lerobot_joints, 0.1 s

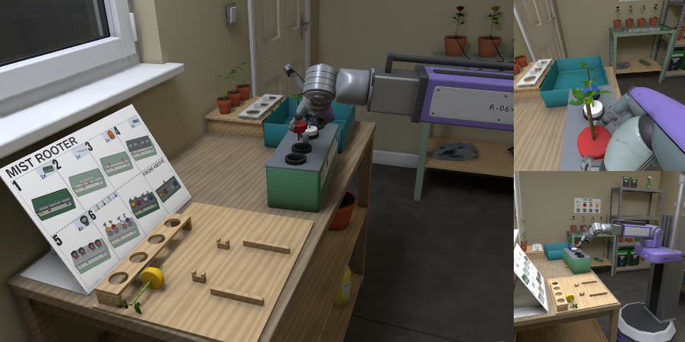R joints -11 95 67 -49 -85 136, 681 -41 209, 61 -19 -77, -35 -94 -4, 19, tips 14 20 122, 16 76 123, 7 32 70, -8 29 64, -17 31 56. Torso joints 610. Camera 338 1007 616, 37 -82 -44, -92 -39 -5
{"j1.pos": -11.1, "j2.pos": 95.1, "j3.pos": 67.4, "j4.pos": -49.4, "j5.pos": -85.3, "j6.pos": 135.7, "grip.pos": 20, "thumb_x.pos": 13.9, "thumb_y.pos": 20.3, "thumb_z.pos": 121.9, "index_x.pos": 15.6, "index_y.pos": 76.4, "index_z.pos": 123.2, "middle_x.pos": 6.7, "middle_y.pos": 32.5, "middle_z.pos": 69.5, "ring_x.pos": -7.5, "ring_y.pos": 28.6, "ring_z.pos": 63.8, "little_x.pos": -16.7, "little_y.pos": 31.0, "little_z.pos": 56.2, "t1.pos": 610.2}

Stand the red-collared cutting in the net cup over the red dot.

{"j1.pos": -9.8, "j2.pos": 94.0, "j3.pos": 63.1, "j4.pos": -49.5, "j5.pos": -84.6, "j6.pos": 136.3, "grip.pos": 5, "thumb_x.pos": 16.9, "thumb_y.pos": 34.3, "thumb_z.pos": 118.9, "index_x.pos": 16.5, "index_y.pos": 61.9, "index_z.pos": 121.2, "middle_x.pos": 6.7, "middle_y.pos": 32.5, "middle_z.pos": 69.4, "ring_x.pos": -7.9, "ring_y.pos": 28.5, "ring_z.pos": 62.9, "little_x.pos": -16.7, "little_y.pos": 31.1, "little_z.pos": 57.5, "t1.pos": 610.2}
